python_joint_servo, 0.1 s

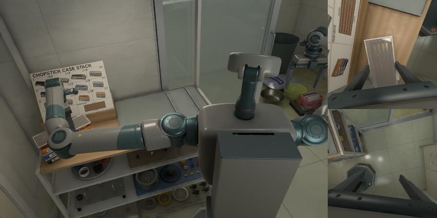R joints 133 65 -112 117 -66 98 -130, 469 -377 278, 0 0 -100, 0 -100 0, 128. L joints 107 102 -91 81 -99 102 -68, 313 835 149, 3 6 -100, -71 -70 -6, 94. Torso joints 650. Base. Camera -570 186 951, 78 11 -61, 8 -99 -7
right.servo_j([2.327, 1.131, -1.962, 2.042, -1.160, 1.703, -2.265])
right.gripper.move(0.128)
left.servo_j([1.868, 1.788, -1.592, 1.414, -1.724, 1.772, -1.192])
left.gripper.move(0.094)
torso.move(0.650)
base.move(0.000, 0.000, 0.000)

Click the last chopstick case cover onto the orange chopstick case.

right.servo_j([2.329, 1.130, -1.961, 2.040, -1.158, 1.704, -2.265])
left.servo_j([1.888, 1.789, -1.614, 1.416, -1.728, 1.770, -1.192])
left.gripper.move(0.084)
torso.move(0.649)
